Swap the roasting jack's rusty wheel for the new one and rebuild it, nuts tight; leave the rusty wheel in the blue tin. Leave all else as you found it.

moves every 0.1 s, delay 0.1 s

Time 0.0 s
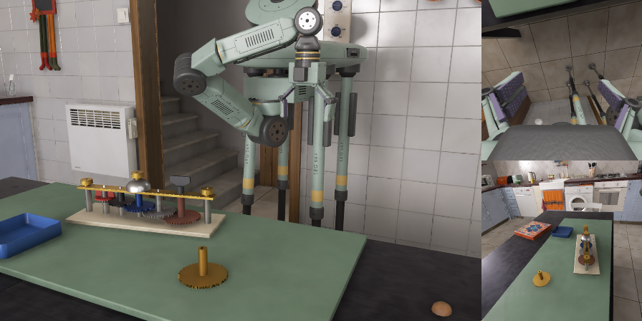C514 R543537523500600500418500557120e463509551

hold
B504498500
B515494500
B529489500
B542484500
B551479499
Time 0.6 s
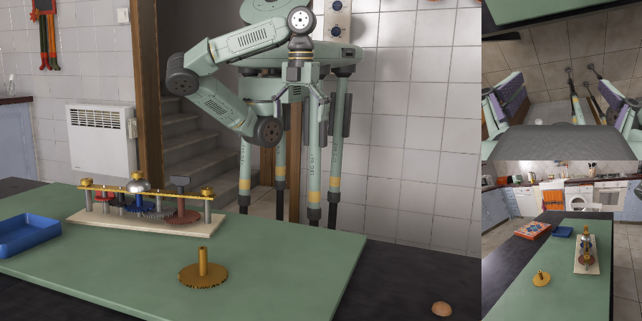C514 R536537519500600500418500557120e458509548

B555477499
B555478500
B550481500
B540485500
B527489500
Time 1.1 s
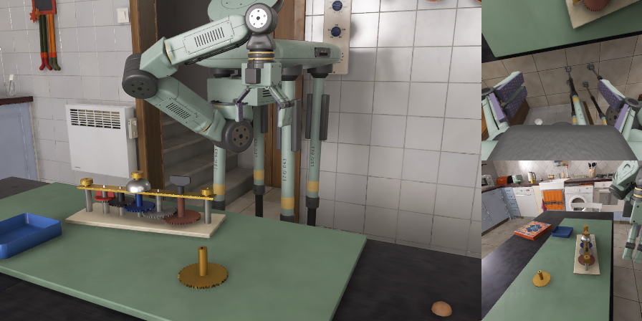C514 R511538502500600500418500557120e433509532

B513494500
hold
hold
hold
hold
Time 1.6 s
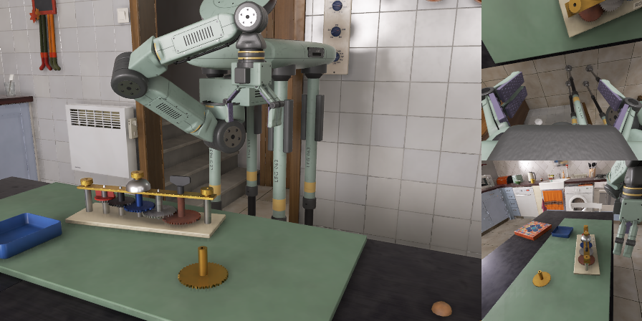C514 R506537500500600500418500557120e427509527

hold
R492498496500508500460
R481497492500516500460
R468502486500524500460
R459509482500529500460
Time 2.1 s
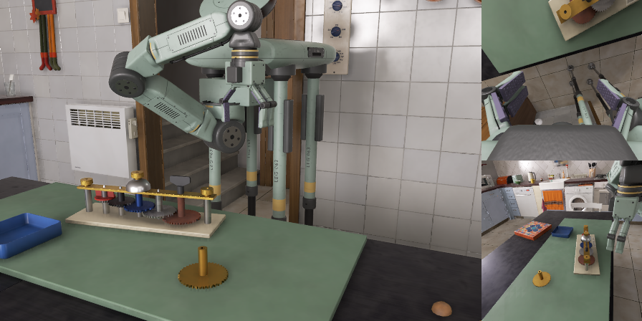C514 R501537497500600500428500569115e425509530

R454514479500531500460
R453517479500532500460
R455519480500532500460
R457520481500531501460
R461523482499531501460
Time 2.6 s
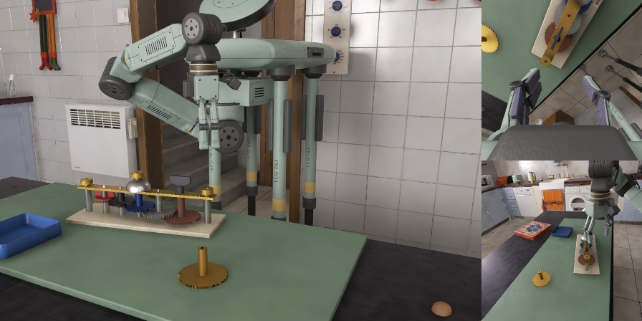C514 R477545486501600501477499597071e415512543

R466525485499530501460e488514510
R478523490500525500462e490515504
R489518494500520500500e494508503
R497509498499511501500
R500503500499504501500
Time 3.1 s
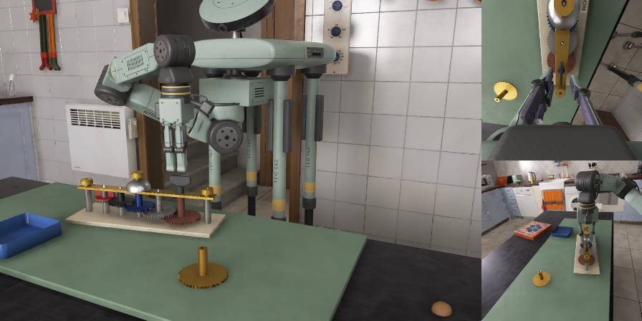C514 R465556480500600500523499597026e410517548

hold
hold
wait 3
R501499500
hold
hold
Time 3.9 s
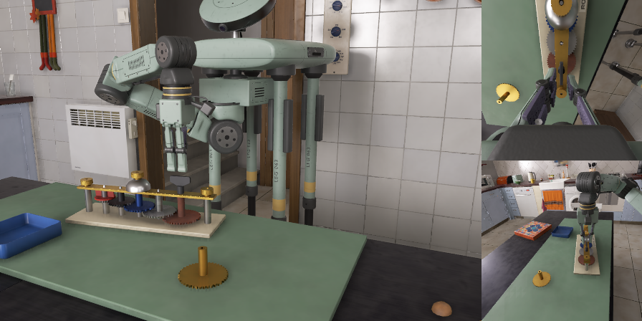C514 R465556480500600500524500597019e410516548

hold
R500511500
R500521500
R500523500
R500517500500500499481
R500509500
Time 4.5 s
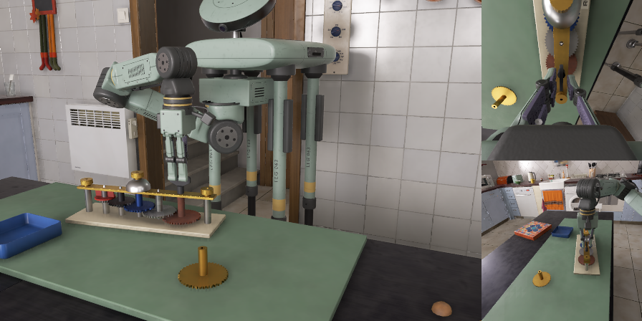C514 R465563480500600500524500597019e408519548

R500504500500500500500
hold
hold
hold
R500496501
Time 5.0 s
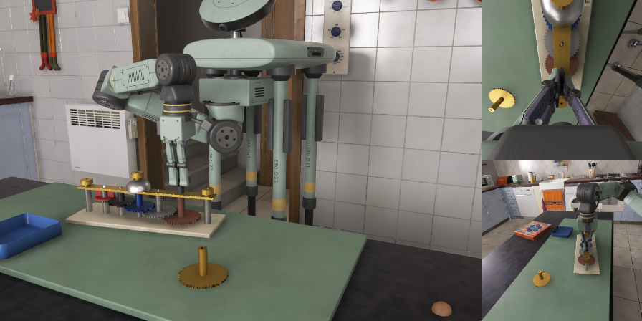C514 R465566480500600500524500597006e408520548

R500477501
R500458501
R501465501
R500487499
R500499499
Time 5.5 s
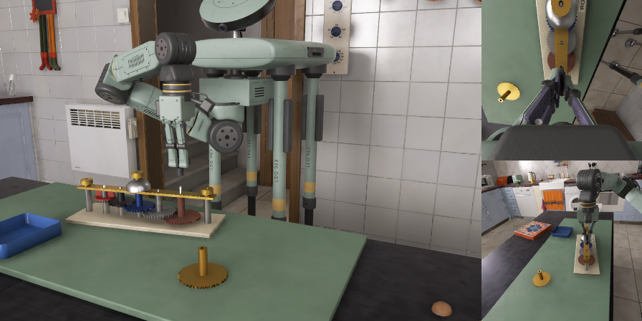C514 R465554480500600500524500597006e410516548

hold
R501499499
R502499491
R503500482
R506509470
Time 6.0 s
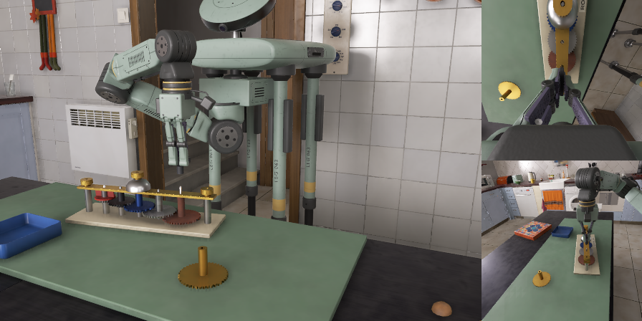C514 R466553479500600500524500597006e411515547

R508520461
R509528456
R508532459
R507538466
R506544474
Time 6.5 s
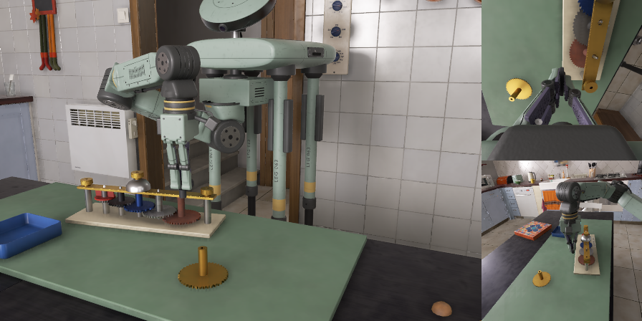C514 R470564460500600501524499597006e417519531

R504543484
R502538491
R501526497
R500516500
hold
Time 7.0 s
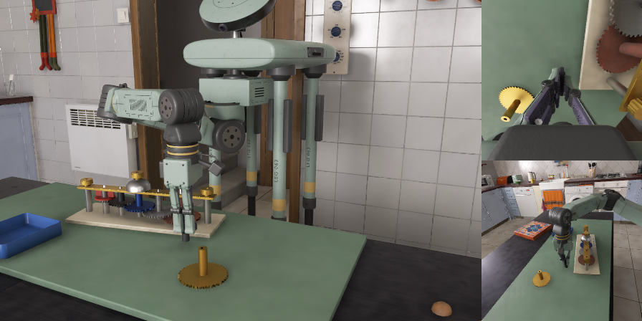C514 R472584452500600500524500597006e418529524

hold
R500500500
hold
R500500500500500500513
hold
hold
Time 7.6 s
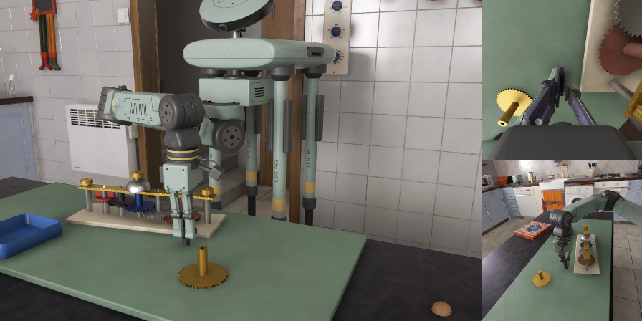C514 R472585452500600500524500597008e418529524

hold
hold
hold
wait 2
R500490500500511500523
R499478501500523500500
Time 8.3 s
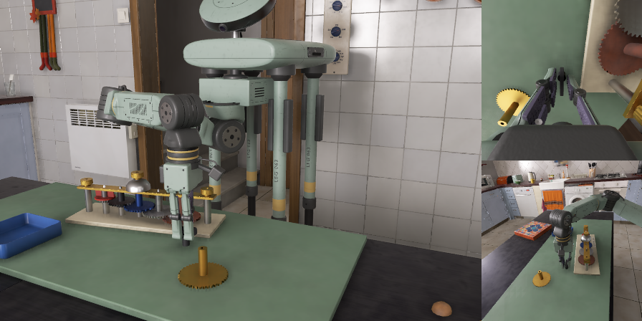C514 R472585452500600500526500597019e418529524

R494466507500533500500e501482510
R487460514500540500500e496485516
R479463522500544500500e490484527
R473470529500545500500e484491533
R469476534500545500500e483492538
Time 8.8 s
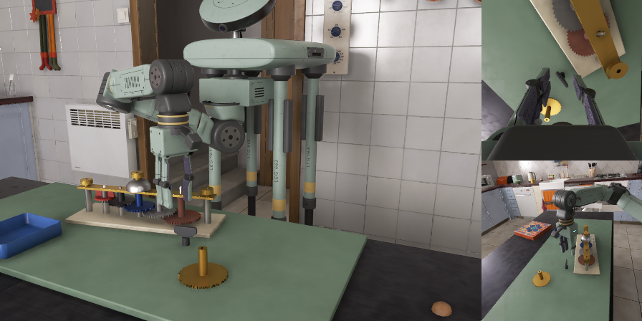C514 R465567459500600499581500559042e416521531

R468479535501545500500e486487543
R468480535501545500500e487492541
R467480536501546500500e488495542
R466485536501545499500e492492546
R468491535501544500500e493495544
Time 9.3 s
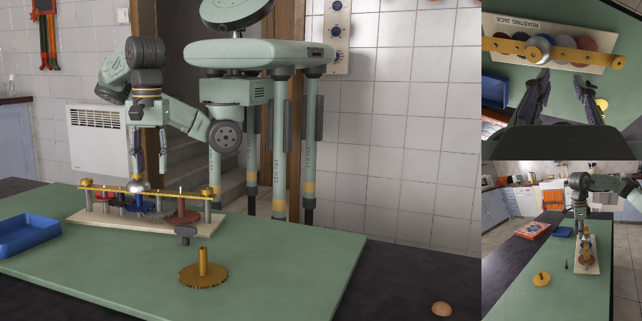C514 R448556477500600499598500480042e408517553

R476507527501537500500e490508531
R485522516501529500500e491511520
R493522506501516500500e495508510
R498514502
R500507500
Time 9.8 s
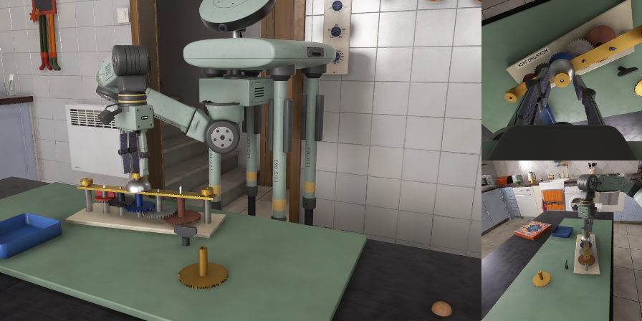C514 R438561487500600500575500434042e404519568

R500502500500500500500
R500500500
hold
R500500500500500500460
R500500500500500500460
R500500500500500500460
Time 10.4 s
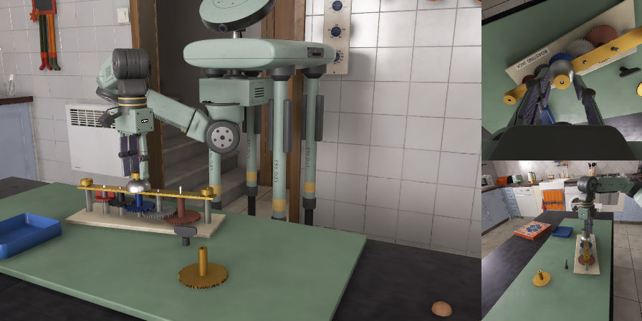C514 R438563487500600500575500434041e404519568

hold
hold
hold
hold
R500500500500477500500
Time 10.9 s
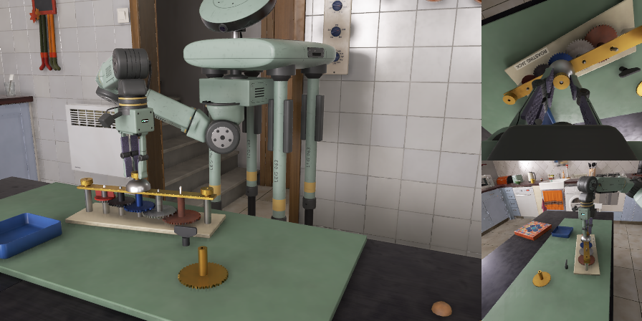C514 R439563487500600500575500434028e404519568

R500500500500454500500
R500500500500444500500
R500500500500442500506e496512495
R500500500500442500500e498507496
R500500500500444500500e500500499
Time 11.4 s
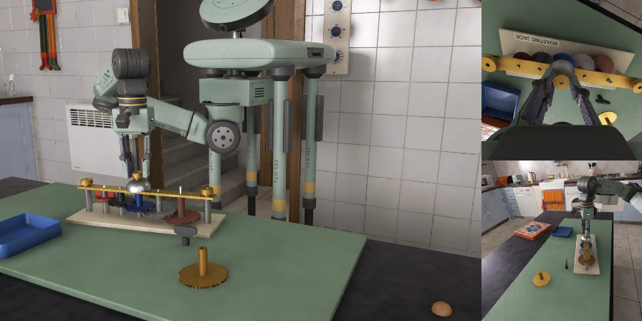C514 R438563487500600500600500502028e401527565

R500500500500443500500e500500499
R501500500500443500500e500499500
R501500500500443500500e501497501
R501500500500444500500e500500500
R501500500500443500500e501498500
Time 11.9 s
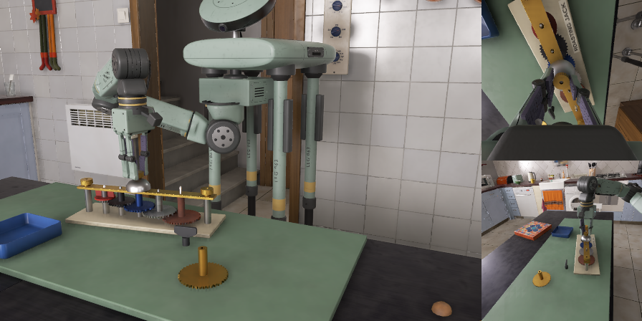C514 R438563487500600500550500587028e401527565

R501500500500443500500e499503499
R501500500500443500500e500501500
R501500501500443499500e499503500
R501500501500443499500e500499501
R501500501500443500500e501497501
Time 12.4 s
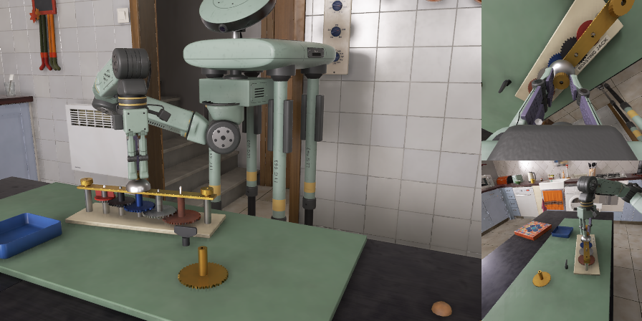C514 R438562487500600500451500587028e401527565

R501500501500442500500e500500500
R501500501501443500500e500501499
R501500501501443500500e499503498
R501500501501447500500
R501500501501465500500
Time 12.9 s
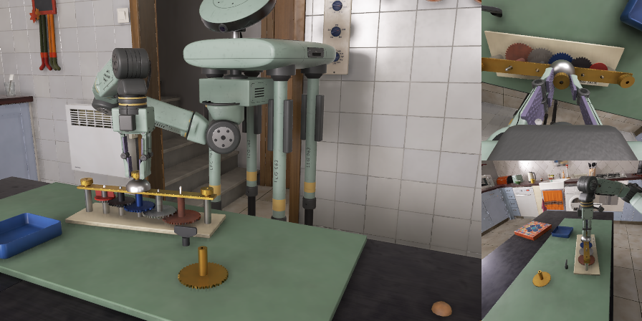C514 R438562486500600499400500503028e401528564

hold
hold
hold
R500500500500500500500
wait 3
R501500501500523500510
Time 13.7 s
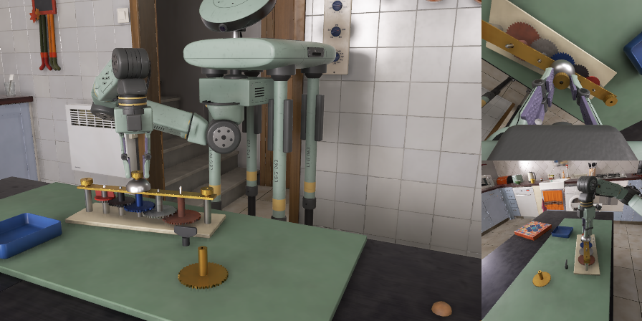C514 R438562486500600500404500472028e400531563

R501500502500547500508
R501500502500557500500
R500499501500557500500e510473512
R500500500500558500500
R500500500500557500500e505488505
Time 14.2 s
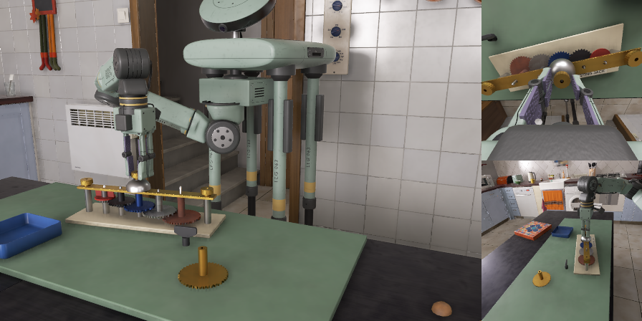C514 R439562487499600500416499554036e403522567

R500500500500556499500e499501500
R500500500500557499500e500500501
R500499500500557500500e500500501
R500500500500557501500e501498501
R500500500500557500500e500500500
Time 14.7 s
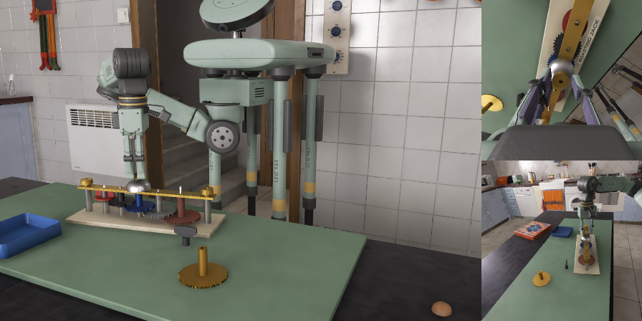C514 R439562487500600500504500600036e404518568

R500500500500558500500e498504499
R500500500500556500500e499502500
R500500500500558500500e500500500
R500500500500557500500e500500500
R500500500500557500500e501497501
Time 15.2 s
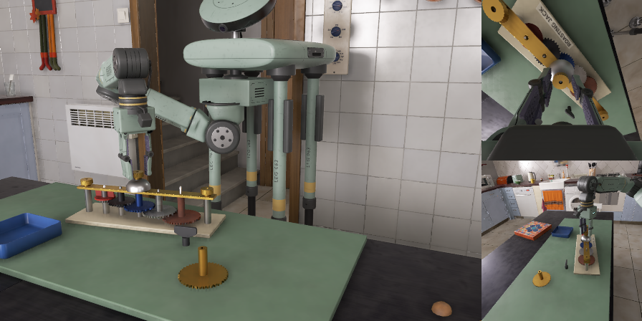C514 R439562487500600500589500546036e404519568

R500500500500557500500e500500500
R500500500500557500500e498504498
R500500499500556500500e500500499
R500500500500557500500e500500499
R500500500500558501500e501498501
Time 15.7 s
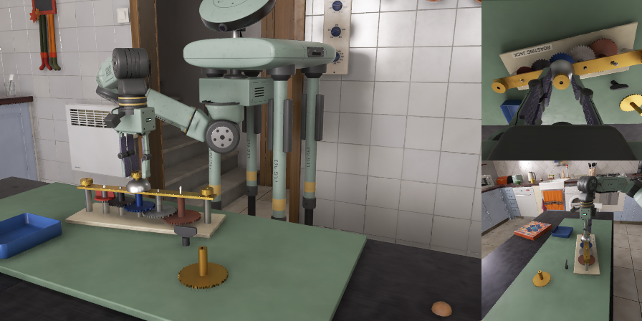C514 R439562487500600500584500446036e404519568

R500500500500556500500e501499500
R500500500500557500500e500500500
R500500500500557500500e501497501
R500500500500557500500e500499500
R500500500500558500500e503494502
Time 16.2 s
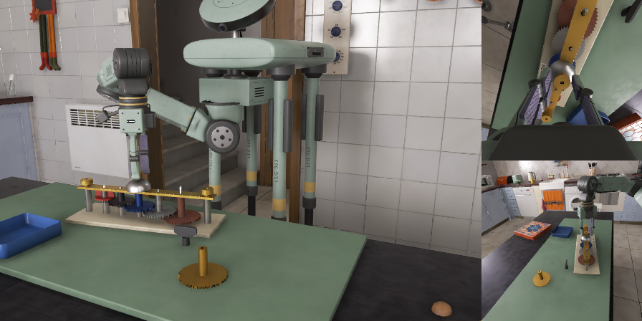C514 R439562487500600500496500400036e404518569

R500500500500557500500e504493502
R500500500500549500488e503495502
R500500500500512500500
R500500500500469500500
R500500500500447500500e489526489
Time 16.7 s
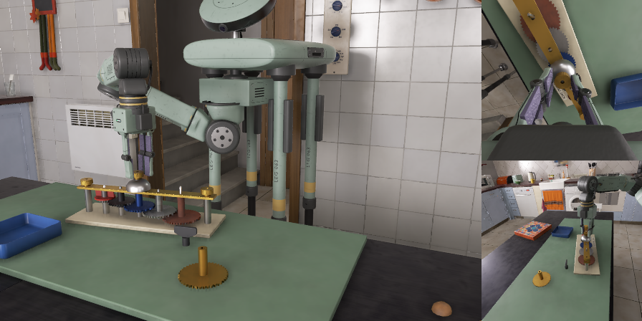C514 R438562487500600500440499420030e405517569

R501500501501443500500
R501500501501441500500e494517491
R501500501500441500495e497510496
R501500501500442500500e500501500
R501500501501441500500e499503498
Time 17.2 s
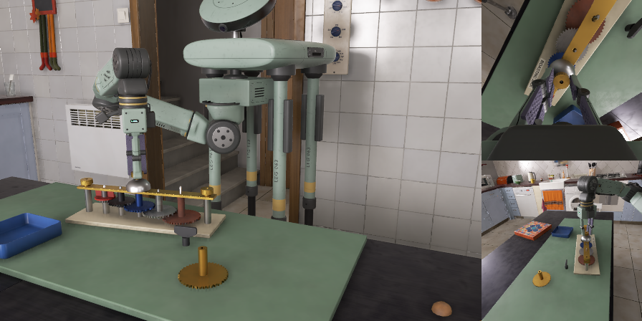C514 R438562486500600499537500407028e401526565

R501500501501441500500e499501499
R501500501501442500500e499502499
R501500501501442500500e500500500
R501500501501442500500e501497501
R501500501500442500500e501498500
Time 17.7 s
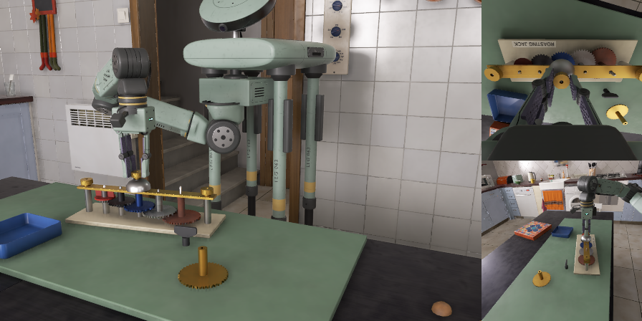C514 R438562487500600500599500486028e401527565

R501500501500442500500e501498501
R501500501500442500500e500500499
R501500501500442500500e501498499
R501500501500442500500e501498500
R501500501500441501500e500501499
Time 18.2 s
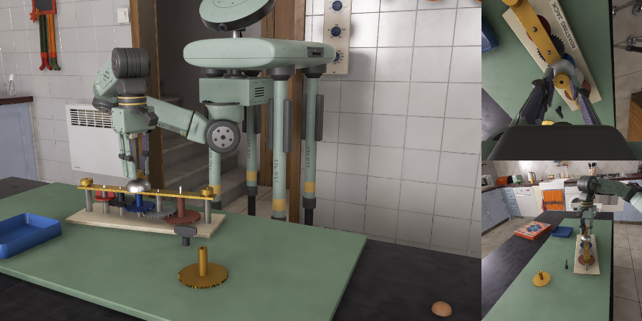C514 R438562487501600500561500579028e401526565

R501500501500442501500e499503498
R501500501500442500500e499503498
R501500501500442500500e501498501
R501500501500442500500e500500501
R501500501500442500500e501498500
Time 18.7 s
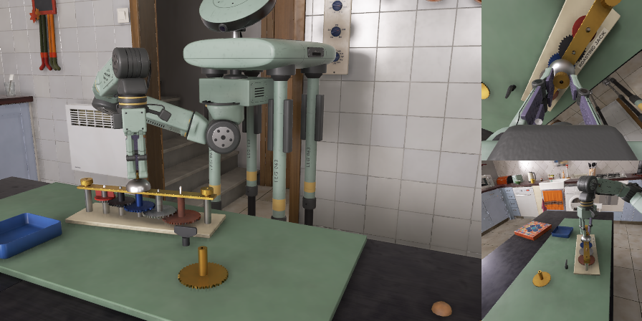C514 R438562487500600500462500592028e401527565

R501500501500442500500e501497501
R501500501501441500500e500501499
R501500501501442500500e499503498
R501500501501443500500e499504497
R501500501501446500500
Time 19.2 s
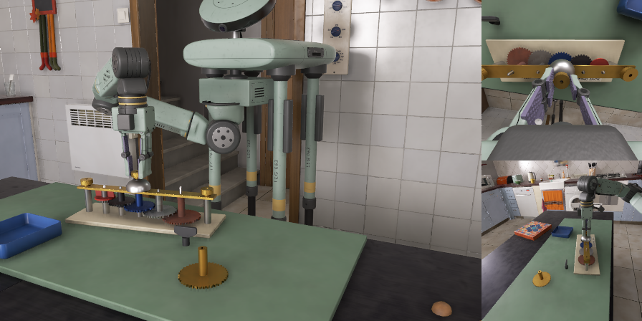C514 R438562487500600500401500514028e401527565

R501500501501465500500
hold
R501500501500497500500
hold
R500500500500500500500
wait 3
